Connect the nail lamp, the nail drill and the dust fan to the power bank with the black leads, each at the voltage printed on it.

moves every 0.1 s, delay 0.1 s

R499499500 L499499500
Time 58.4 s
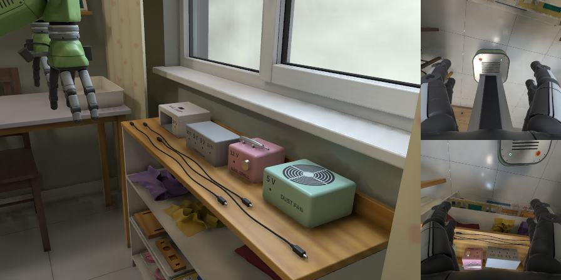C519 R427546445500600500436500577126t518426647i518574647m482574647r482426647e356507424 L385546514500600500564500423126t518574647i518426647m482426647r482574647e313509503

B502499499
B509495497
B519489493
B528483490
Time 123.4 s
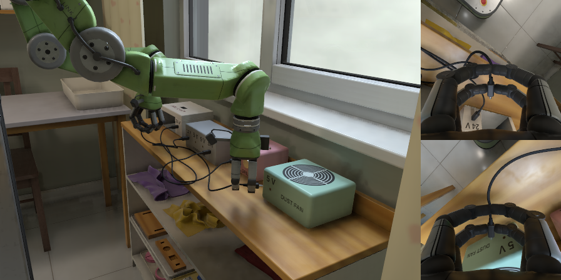C519 R523593442500600500512500599000t518494629i518505630m482511629r482488629e449514425 L447592549486599509411484543000t518506629i518495629m482489629r482512629e387520508

R503505493499468500500 L532504451502530503500
R502511495500470500500 L536508457502526502500
R503515498500478500500 L541513471501519501500
R504514500500487500500 L544516486501513501500
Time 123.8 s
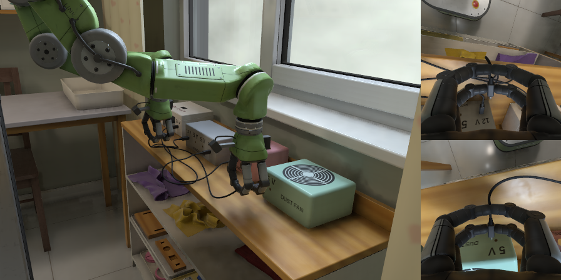C519 R524595439500600500463500593000t518494629i518505630m482511629r482488629e451515425 L461593527487597522443475578000t518506630i518495629m482489630r482512629e393521510

R503509501 L538513499500507500500
L526508506
L512503506
L503500503
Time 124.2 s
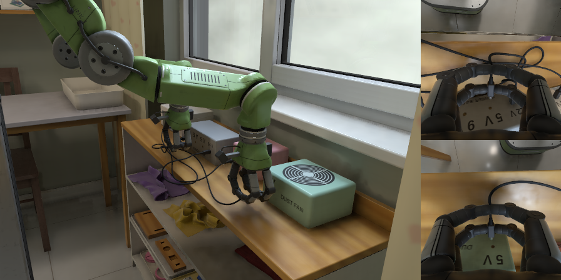C519 R526599439500600500452500588000t518494629i518505630m482511629r482488629e453516426 L475598524488596524453473584000t518506630i518495629m482489630r482512629e408520510

hold
hold
hold
hold
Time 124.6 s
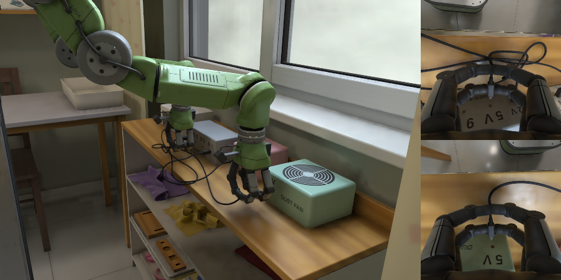C519 R526599439500600500452500588000t518494629i518505630m482511629r482488629e452516425 L477599525489597524453474584000t518506630i518495629m482489630r482512629e409520510

R504499504500498500500
R507499507500497499500
R509499507
R508499505
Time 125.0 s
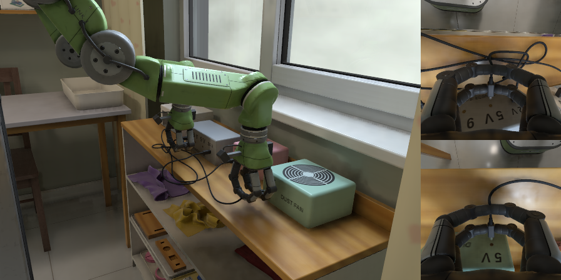C519 R528599441500600500450500587000t518494629i518505630m482511629r482488629e454515426 L477599525489597524453474584000t518506630i518495629m482489630r482512629e409520510

R508498505
R508498505
R507499506501501500500
R507498507501503500500
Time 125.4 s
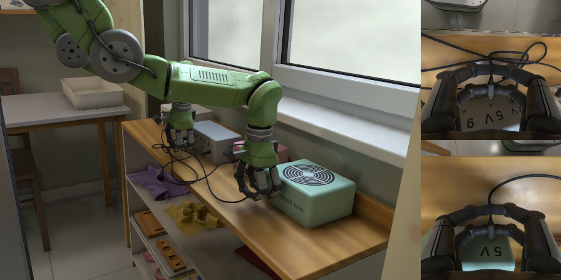C519 R531599442500600500450500587000t518494629i518505630m482511629r482488629e458515427 L477599525489597524453474584000t518506630i518495629m482489630r482512629e409520510

R508498508500504500500
R508498507500504500500
R509498506
R508497505
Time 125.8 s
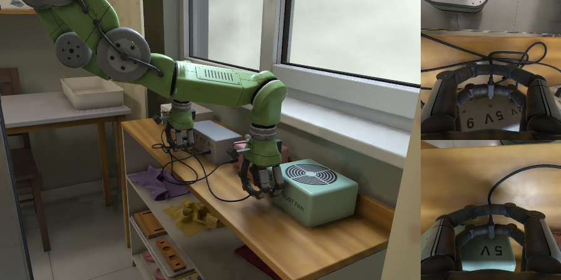C519 R533599444500600500453500588000t518494629i518505630m482511630r482488629e461514428 L477599525489597524453474584000t518506630i518495629m482489630r482512629e409520510

R511495506500501499500
R512495506
R510496505
R509498505
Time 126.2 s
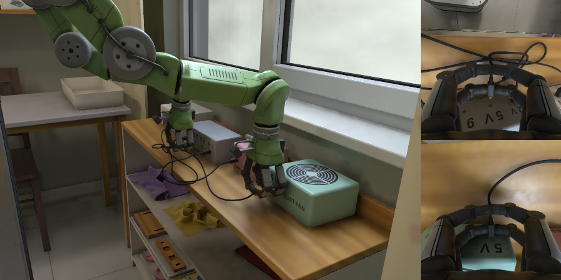C519 R535599445499600500455500589000t518494629i518505630m482511630r482488629e463514429 L477599525489597524453474584000t518506630i518495629m482489630r482512629e409520510

hold
hold
hold
R503499502
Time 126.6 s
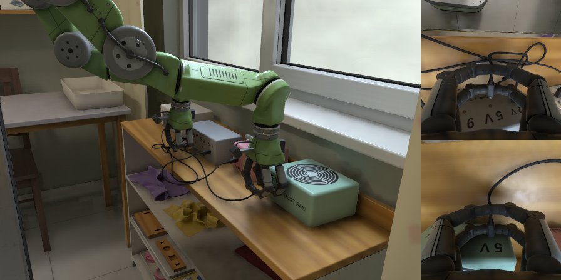C519 R535599445500600500455500589000t518494629i518505630m482511630r482488629e464513429 L477599525489597524453474584000t518506630i518495629m482489630r482512629e409520510

R499499500i500478483r500523485
R498500499t500508494i500485488m500483489r500517489
Rt500498499i500499497m500495497r500505497
Rt500490503i500510501m500504501r500497501
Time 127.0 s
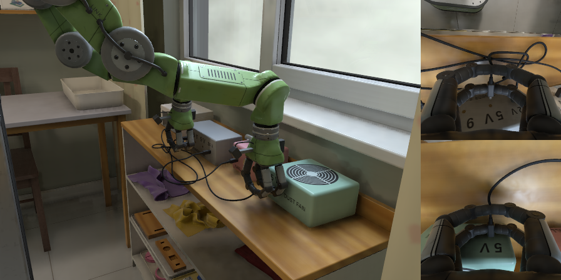C519 R535599445501600500455500589000t518494629i518505630m482511630r482488630e462514428 L477599525489597524453474584000t518506630i518495629m482489630r482512629e409520510

Rt500489503i500512501m500506501r500495501
Rt501489502i500512501m500506501r500495501
Rt501496500i500507501m500504501r500496501
Rt500500499i500502500m500501500r500499500
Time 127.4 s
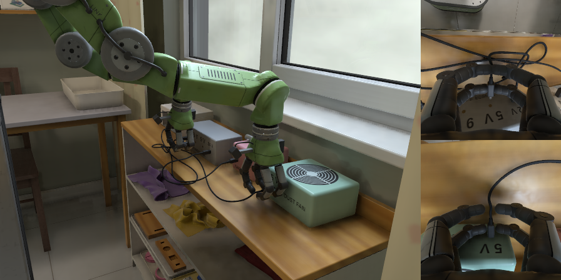C519 R534599445500600500455500589016t518483631i518515630m482516630r482484630e462514428 L477599525489597524453474584000t518506630i518495629m482489630r482512629e409520510

R499497500t500501500i500501500m500501500r500499500
R497490500
R494482502500499500500t500499500
R487476512500495499500
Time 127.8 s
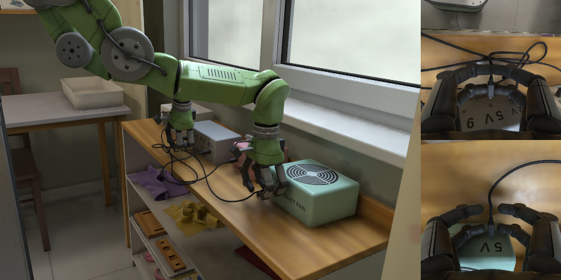C519 R534598445500600500455500589019t519483631i518518631m482518631r482482631e461514428 L477599525489597524453474584000t518506630i518495629m482489630r482512629e409520510

R482473526501488499500
R479475539502479498500
R480478546502472498500
R481483549503466498500
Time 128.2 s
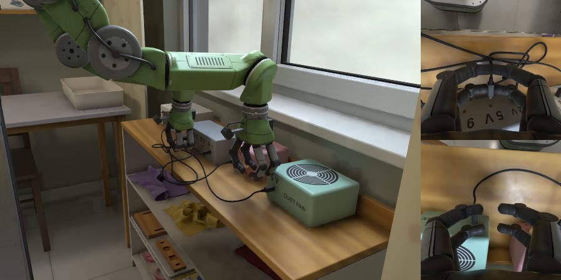C519 R529589452502600501445500584020t518482631i518518631m482518631r482482631e455513428 L477599525489597524453474584000t518506630i518495629m482489630r482512629e409520510

R483486550504463498500
R484489549505461498500
R486490548505461498500
R487492548506461499500
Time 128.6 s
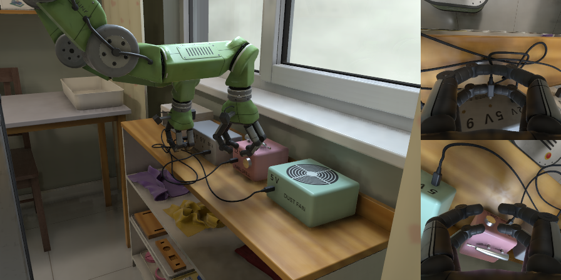C519 R522582474504600507410500543021t518482631i518518631m482518631r482482631e453513431 L477599525489597524453474584000t518506630i518495629m482489630r482512629e409520510

R488493549506462500500
R489494551505462501500
R489495554505463501500
R490498555505467501500
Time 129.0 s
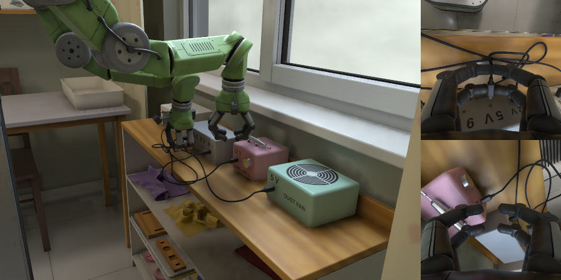C519 R517579495498599515401500490021t518482631i518518631m482518631r482482631e458512438 L477599525489597524453474584000t518506630i518495629m482489630r482512629e409520510

R492499554504472501500
R496501550503482501500
R499504543502491501500
R500512526 Lm500523484
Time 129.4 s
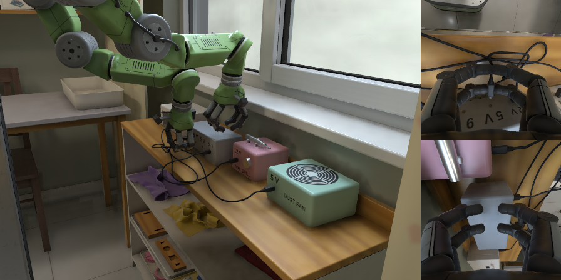C519 R514579517490598517412500452021t518482631i518518631m482518631r482482631e467507451 L477599525489597524453474584000t518506630i518495629m482489629r482512629e409520510

R500517510
R499518499
R499513498501501499500
R499513497
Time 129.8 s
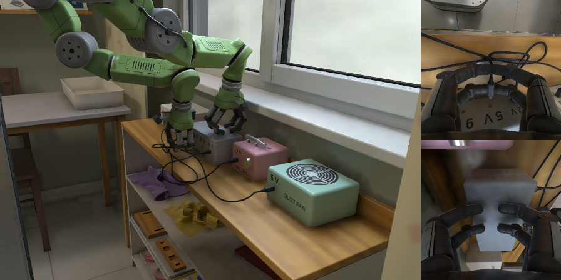C519 R514585524489598518414499450020t518482630i518518630m482518631r482482631e470505458 L477599525489597524453474584000t518506630i518495629m482489630r482512629e409520510

R499516497i500499501
Rt500499503i500498503
Rt500500502i500499502m500497499r500503499
R498515496t500502501i500495501m500493497r500507497
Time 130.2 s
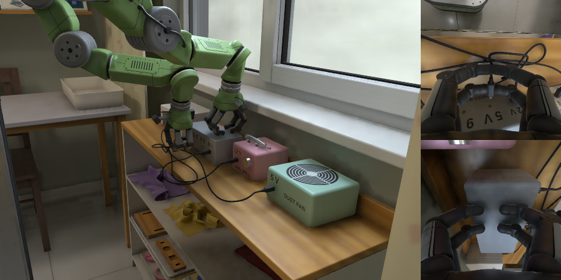C519 R515585525491598518413501450021t518483628i518520627m482518631r482482631e471504459 L476599525490597524453474584000t518506630i518495629m482489630r482512629e409519510

Rt500505500i500491499m500490495r500510495
Rt500504500i500490499m500491496r500509496
Rm500496498r500504498 L502500501
Rt500502502i500495501m500501501r500499501 L506500503500499500500
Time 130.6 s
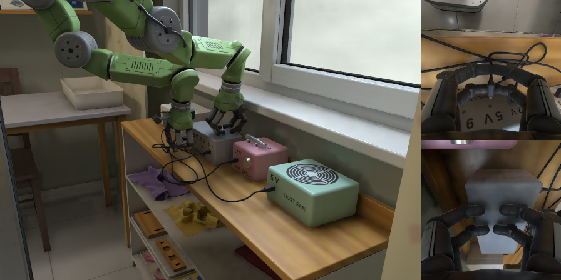C519 R515586525491598518413501450017t518485627i518518626m482509626r482491626e471504459 L477599525489597524453474584000t518506630i518495629m482489630r482512629e409520510

Rt500500503i500498503m500505502r500495502 L511500505500497500500
Rt500499504i500500504m500506503r500494503 L512499506
Rt500498504m500505502r500495502 L510499506
Rt500497504i500501504m500504502r500496502 L508500505
